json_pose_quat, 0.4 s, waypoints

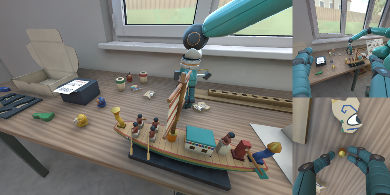R 495 -293 26, 1 1 -100, -97 26 -1, 29, tips 0 -23 145, 12 24 146, -12 22 146. L 278 354 432, 50 -86 -11, -86 -51 0, 126, tips 0 75 145, 12 -74 147, -12 -74 147. Base. Head -20 33. Camera 192 -30 293, 79 -29 -55, -34 -94 0
{"right": {"position": [0.495, -0.293, 0.026], "rotation": [0.005, -0.608, 0.794, 0.000], "gripper": 0.029, "thumb": [0.000, -0.023, 0.145], "index": [0.012, 0.024, 0.146], "middle": [-0.012, 0.022, 0.146]}, "left": {"position": [0.278, 0.354, 0.432], "rotation": [0.329, 0.647, -0.372, 0.579], "gripper": 0.126, "thumb": [0.000, 0.075, 0.145], "index": [0.012, -0.074, 0.147], "middle": [-0.012, -0.074, 0.147]}, "base": [0.000, 0.000, 0.000], "head": [-0.349, 0.577]}

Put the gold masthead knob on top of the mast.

{"right": {"position": [0.495, -0.293, 0.024], "gripper": 0.021, "thumb": [0.000, -0.018, 0.146], "index": [0.012, 0.019, 0.146], "middle": [-0.012, 0.017, 0.147]}, "left": {"rotation": [0.328, 0.648, -0.372, 0.578]}}
